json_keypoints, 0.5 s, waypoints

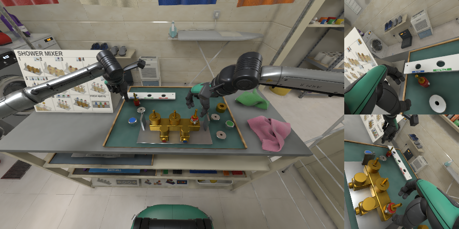R 470 -90 134, 0 -1 -100, 82 57 0, 46, tips 15 17 125, 23 78 125, 6 77 125, -10 41 66, -21 39 60. L 592 236 102, 0 0 -100, -84 -54 0, 46, tips 15 -16 124, 24 -77 125, 6 -77 125, -10 -40 66, -21 -39 60. Base. Head 1 39. Camera 150 1 451, 68 1 -73, 1 -100 0
{"right": {"points": [470.0, -89.4, 254.0, 443.1, -108.7, 134.1, 497.3, -71.4, 134.0], "thumb": [15.4, 16.6, 124.6], "index": [23.4, 77.6, 125.3], "middle": [6.3, 77.2, 125.4], "ring": [-9.9, 40.5, 66.1], "little": [-21.2, 39.0, 59.8]}, "left": {"points": [591.9, 235.5, 222.1, 563.8, 218.1, 102.1, 619.3, 253.6, 102.1], "thumb": [15.4, -16.5, 124.1], "index": [23.7, -77.4, 125.2], "middle": [6.0, -77.3, 125.0], "ring": [-9.7, -40.3, 66.3], "little": [-20.7, -39.1, 59.7]}, "base": [0.0, 0.0, 0.000], "head": [0.010, 0.674]}

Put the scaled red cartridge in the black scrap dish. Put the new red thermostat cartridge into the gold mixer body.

{"right": {"points": [472.1, -90.6, 205.9, 451.8, -104.8, 86.0, 491.9, -77.4, 85.9], "thumb": [15.4, 28.6, 124.7], "index": [23.4, 67.6, 125.3], "middle": [6.3, 66.2, 125.4], "ring": [-9.9, 40.6, 66.2], "little": [-21.0, 39.0, 59.9]}, "left": {"points": [631.2, 204.6, 181.5, 605.0, 184.7, 61.4, 657.7, 225.0, 61.6], "thumb": [15.5, -16.2, 124.2], "index": [23.7, -77.6, 125.2], "middle": [6.0, -77.5, 125.1], "ring": [-10.2, -40.3, 66.3], "little": [-20.8, -39.0, 59.2]}, "base": [0.1, 0.1, 0.000]}
